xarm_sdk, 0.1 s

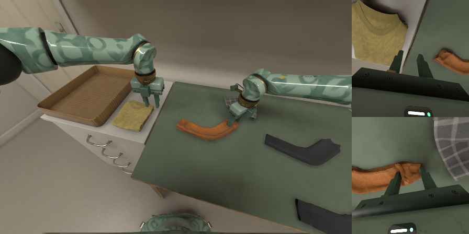R 532 -272 815, 0 2 -100, 50 -86 -2, 47. L 560 102 901, -1 -1 -100, -16 -99 1, 35. Base. Head 0 50. Camera 193 0 1253, 64 0 -77, 0 -100 0
right.set_servo_cartesian([532.4, -272.5, 815.3, -179.1, -0.3, 30.3])
right.set_gripper_position(366)
left.set_servo_cartesian([559.9, 101.7, 900.7, 179.5, 0.7, -9.0])
left.set_gripper_position(274)
base.move(0.0, 0.0, 0.0)
head.move(0.0, 50.1)

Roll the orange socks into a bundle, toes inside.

right.set_servo_cartesian([532.9, -272.4, 812.7, -179.5, -0.1, 29.8])
right.set_gripper_position(296)
left.set_servo_cartesian([560.4, 101.5, 900.2, 179.6, 0.7, -9.1])
base.move(0.2, -0.1, 0.0)
